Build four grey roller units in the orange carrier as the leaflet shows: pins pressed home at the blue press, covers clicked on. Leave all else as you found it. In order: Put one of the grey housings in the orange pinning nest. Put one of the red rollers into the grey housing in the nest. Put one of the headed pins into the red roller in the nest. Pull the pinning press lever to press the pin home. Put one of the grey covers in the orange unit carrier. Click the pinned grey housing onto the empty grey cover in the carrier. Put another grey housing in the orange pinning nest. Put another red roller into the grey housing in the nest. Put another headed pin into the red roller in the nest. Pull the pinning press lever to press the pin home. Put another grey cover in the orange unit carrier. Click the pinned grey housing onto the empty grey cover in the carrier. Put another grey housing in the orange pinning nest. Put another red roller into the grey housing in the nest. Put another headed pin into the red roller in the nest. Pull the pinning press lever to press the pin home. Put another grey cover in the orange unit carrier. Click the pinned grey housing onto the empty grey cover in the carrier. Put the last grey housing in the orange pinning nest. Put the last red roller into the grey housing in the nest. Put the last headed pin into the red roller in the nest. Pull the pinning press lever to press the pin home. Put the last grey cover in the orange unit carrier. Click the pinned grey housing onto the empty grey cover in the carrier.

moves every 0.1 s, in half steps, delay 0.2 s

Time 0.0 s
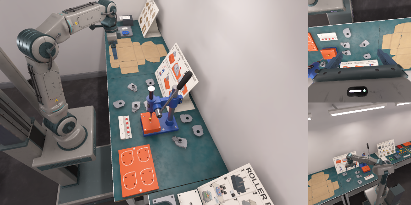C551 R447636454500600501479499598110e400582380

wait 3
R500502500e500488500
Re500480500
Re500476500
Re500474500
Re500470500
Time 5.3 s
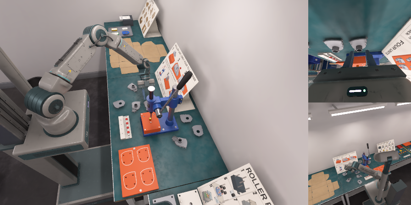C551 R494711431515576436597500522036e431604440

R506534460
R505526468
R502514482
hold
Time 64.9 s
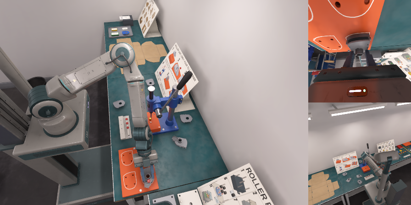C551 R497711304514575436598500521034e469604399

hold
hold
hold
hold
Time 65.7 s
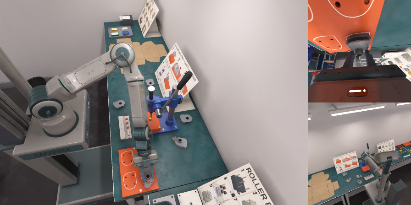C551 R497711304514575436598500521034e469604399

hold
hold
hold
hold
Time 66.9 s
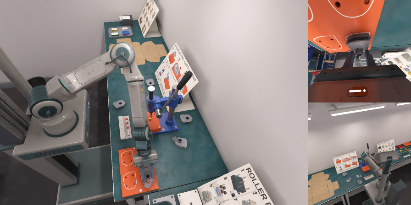C551 R497711304514575436598500521034e469604399

hold
hold
hold
hold
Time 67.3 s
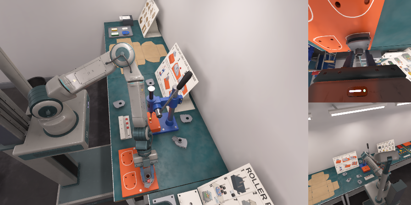C551 R497711304514575436598500521034e469604399

hold
hold
hold
hold
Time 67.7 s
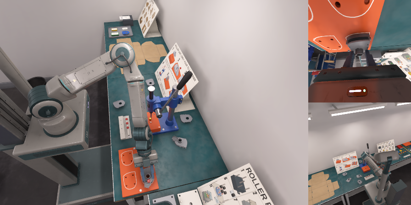C551 R497711304514575436598500521034e469604399

hold
hold
R496478516
R491456535
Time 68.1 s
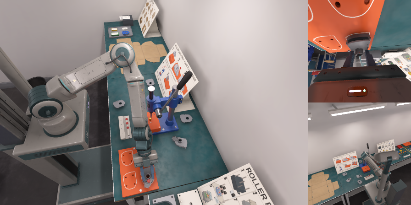C551 R497711304514575436598500521034e469604399

R473448561501502498500
R457450582499504497500
R445456597497504497500
R440462599497504497500
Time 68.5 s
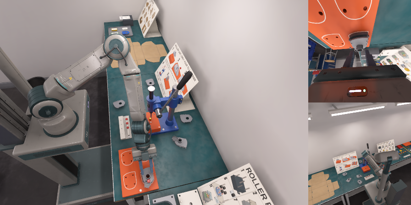C551 R496705309514575436598499521034e463592400

R443466603499506497500
R450468607499506497500
R459472611499504497500
R466474615497504497500
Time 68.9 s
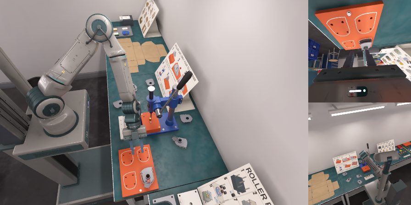C551 R482695333514574434598497518034e445578410

R473476618497504497500
R479478620
R485480620499502497500e459480508
R489482622497502497500e467490513
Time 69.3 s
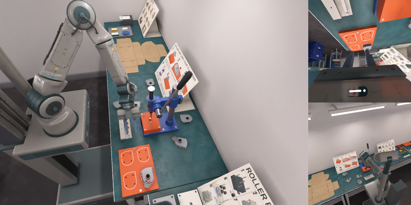C551 R475690354515573433599495516034e430568413

R493486623499502497500
R495490624499502497500
R497496625
R497506623500504500500
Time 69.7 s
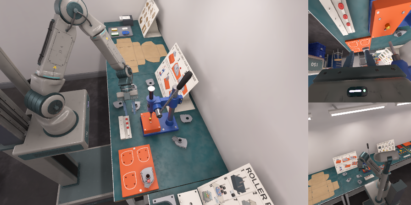C551 R471685384515572432599492514034e421566416

R500522620502506501500
R505540613503508503500
R512566600505510508500
R516586583507512509500
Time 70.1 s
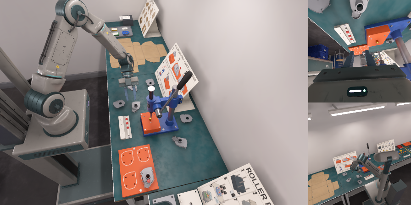C551 R470686411514572432599492512034e419572425

R518586556505512508500e553582528
R512576532504510508500
R508556501
R504534482504502501500
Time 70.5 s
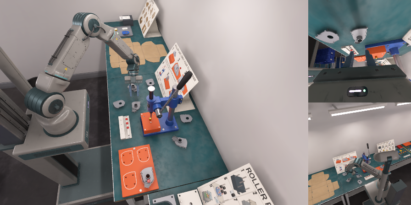C551 R472702429504574433600498503034e428590434

R502514482
hold
hold
R500500500
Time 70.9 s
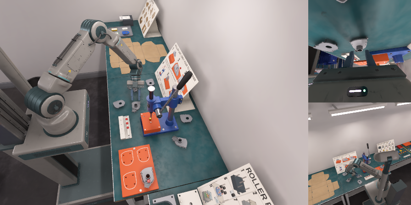C551 R474711428500575434600500500034e432596435

hold
hold
hold
R501516481
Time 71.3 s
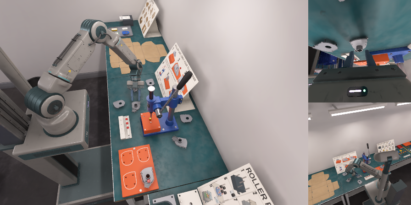C551 R474711428500576435600500500034e432595435

R501530464500500500497
R500532460
R499526468
R499514480
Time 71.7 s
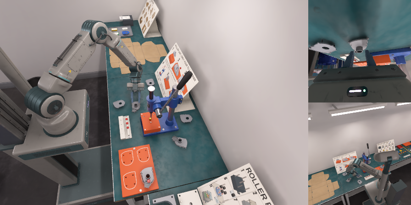C551 R474714424500576435600500500031e433597435

hold
hold
R500500500500500500469
hold
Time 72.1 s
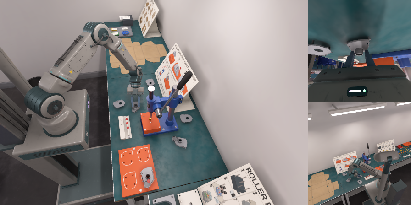C551 R474718420500576435600500500031e435598435

hold
hold
hold
hold
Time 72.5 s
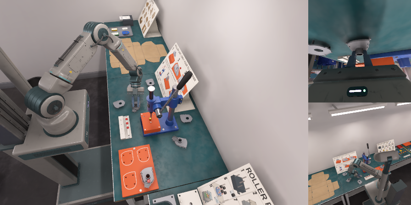C551 R474718420500576435600500500021e435598435

hold
hold
hold
hold
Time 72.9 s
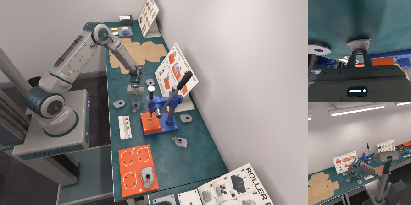C551 R474718420500576435600500500021e435598435

R500474511
R504444518500498500500
R522422504501494498500
R543414475501492498500
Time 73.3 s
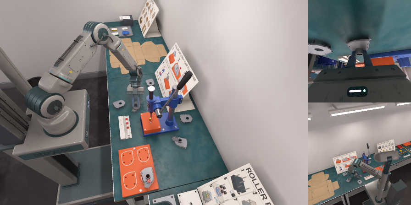C551 R474717420500576434600500500021e434597434

R566420448499484497500
R576436426499478497500e511450453
R572458414500478500500e522462453
R563476410499482504500e527476457
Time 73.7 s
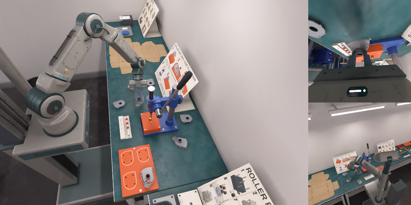C551 R480700418505576435600499506021e432585428

R542496426
R521508450500496500500
R505510474500498500500
hold
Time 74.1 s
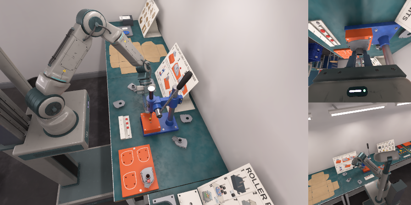C551 R496693399513576436598500520021e437579419

hold
hold
hold
hold
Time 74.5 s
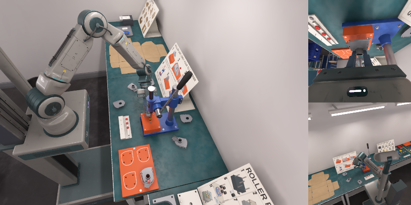C551 R497694395514576436598500521021e438579418

R504508482
R508516462499500502500
R507516452
R508512456
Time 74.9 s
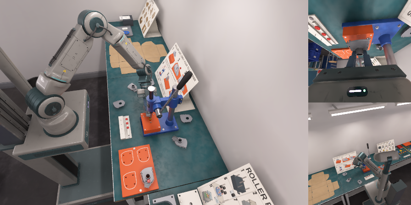C551 R497694395514576436598500521021e439580418

R505518468
R502528482
R503526492
R501518498
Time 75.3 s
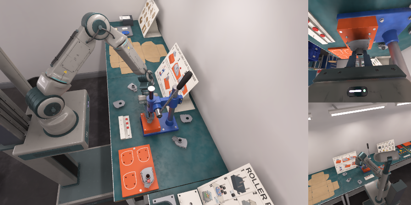C551 R499697386513576436598501521021e442581417

hold
R499502502
hold
hold
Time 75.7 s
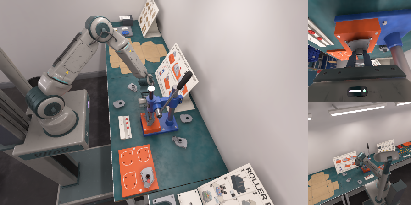C551 R499702384513575436598501521021e444584418

hold
R500500500500500500513
hold
hold
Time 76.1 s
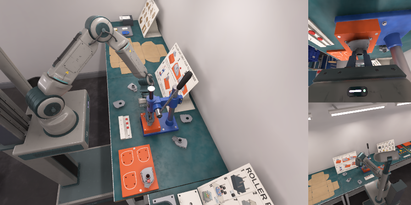C551 R499702385513575436598501521021e444584418

hold
hold
hold
hold
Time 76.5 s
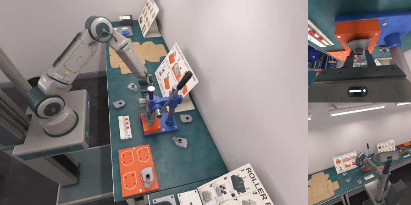C551 R499703385513575436598501521034e444584418

hold
hold
hold
hold
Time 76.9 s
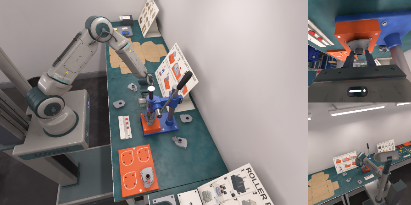C551 R499703385513575436598501521034e444584418

R496484518
R487466536502500501497
R463456542511502504500
R438454535523502508500
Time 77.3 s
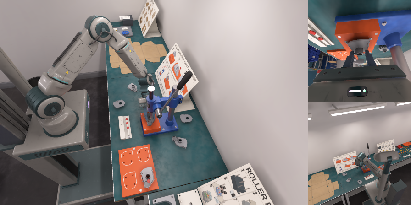C551 R499701386513575436598501521034e443584418

R416450526534502513500
R399452518545502517496
R401464502557506519500
R414476485566512518500
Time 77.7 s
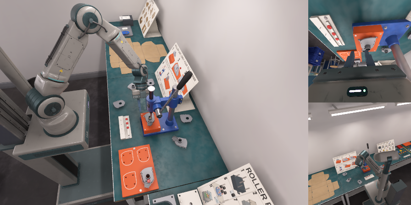C551 R486691394508585448598503521031e434569410

R436488472568514519500e491448364
R454496462564516517497e504472384
R469504457561516518500e522492395
R477510453561518518500e539510399
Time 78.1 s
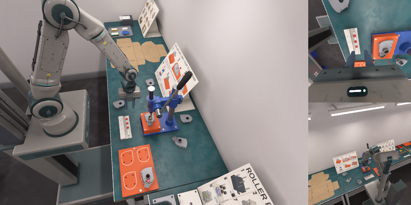C551 R468686391494599490598507517027e429552382

R482514451562518517500e554526405
R486522450565518514500e573546395
R491532454569518509500e584570371
R502554460569518498500
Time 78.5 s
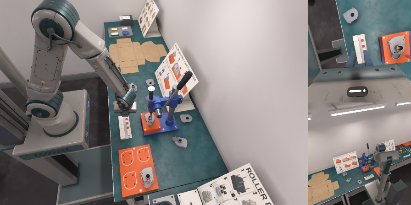C551 R463687381483592535599514510024e436553361

R510574467567520486500
R513586483557518478500
R511586498543516477500
R508566514523510485500
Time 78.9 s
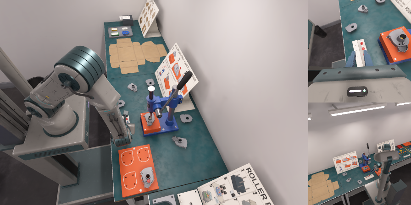C551 R463699373491563577599511503024e454575330

R502544518
R500522513
hold
R500500500500500500500
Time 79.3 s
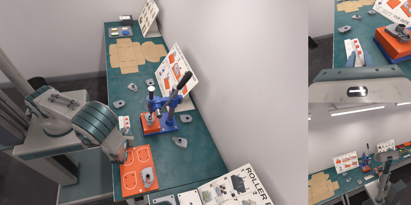C551 R465712373504547588600500496024e460599311

hold
hold
hold
R500508513500500500497
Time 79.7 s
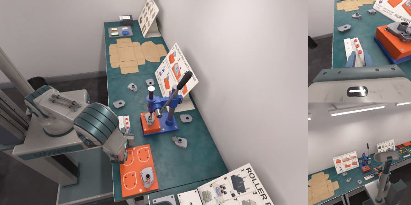C551 R464714374504547588600500496024e461599311

R501514526
R500514528
R501510520
R500504511
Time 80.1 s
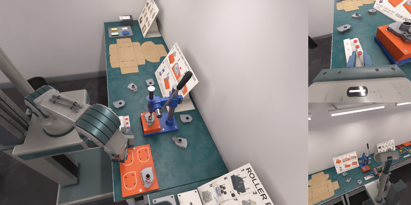C551 R464716377503547588600500496021e462601312

hold
hold
R500500500500500500479
hold
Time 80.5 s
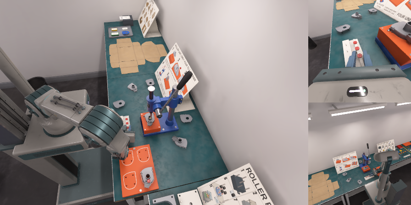C551 R465717380503547588600500496021e463603312

hold
hold
hold
hold
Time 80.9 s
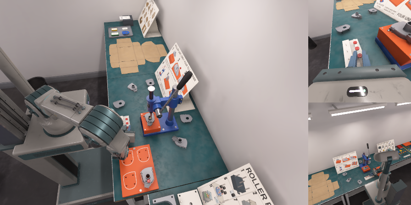C551 R465717380503547588600500496014e463603312

hold
hold
hold
hold
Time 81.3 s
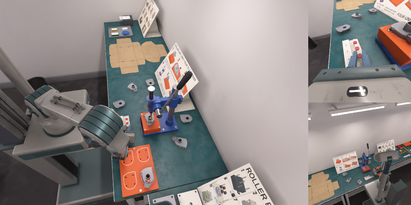C551 R465717380503547588600500496014e463603312

hold
R503474497
R514446490
R539430474
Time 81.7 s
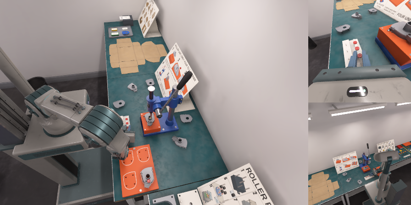C551 R465717380503547588600500496014e463603312

R568430459502502501500
R594442454
R607460459503500499500
R609480483
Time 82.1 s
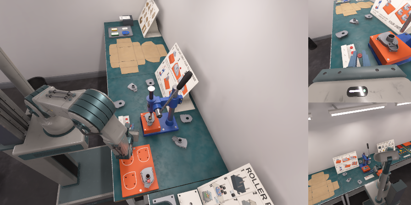C551 R473704375504547588600500495014e458589317

R600494512498498499500
R568504540
R534508557
R511510551500502500500
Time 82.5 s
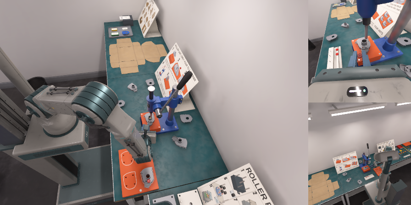C551 R495698371503546588600500497014e461589322

R502510535
R500508517
hold
hold
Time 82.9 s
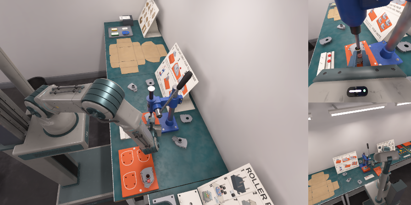C551 R500700381503547588600500497014e464591327

hold
hold
hold
R499504504
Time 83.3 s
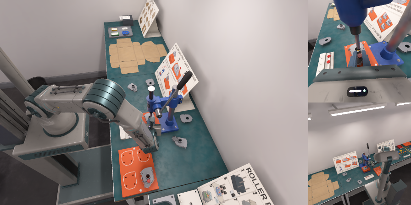C551 R500700382503547588600500496014e465591327

R499508508
R499508508
R500506504
R500504500
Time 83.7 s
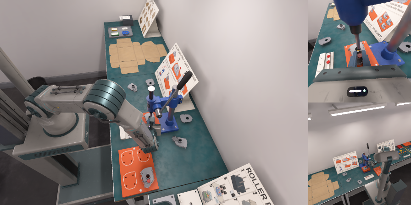C551 R500701382503547588600500496014e465592327

hold
hold
R500500500
hold
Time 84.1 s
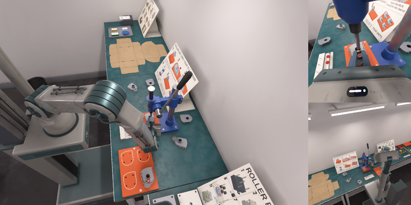C551 R500702383503546588600500496014e466593327

hold
hold
R500500500500500500510
R500500500500500500507
